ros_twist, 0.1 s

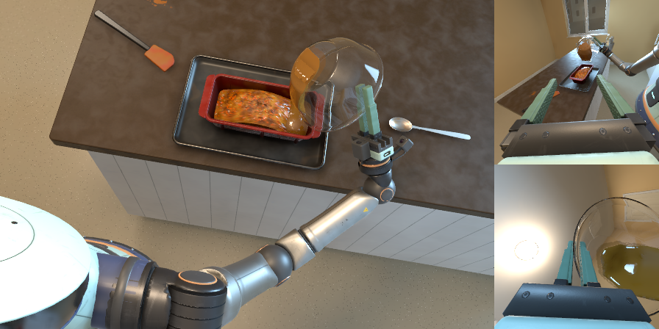R 503 -481 1187, 58 39 71, 50 52 -69, 10. L 348 201 1234, 44 -88 -16, -90 -44 -3, 80. Camera -8 -280 1995, 37 0 -93, 16 -99 6

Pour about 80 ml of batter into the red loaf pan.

right_twist: {linear: {x: -0.003, y: 0.065, z: 0.038}, angular: {x: -0.39, y: 0.03, z: -0.01}}
right_gripper: {position: 0.000}
left_twist: {linear: {x: 0.000, y: 0.000, z: 0.000}, angular: {x: 0.00, y: 0.00, z: 0.00}}
left_gripper: {position: 0.080}
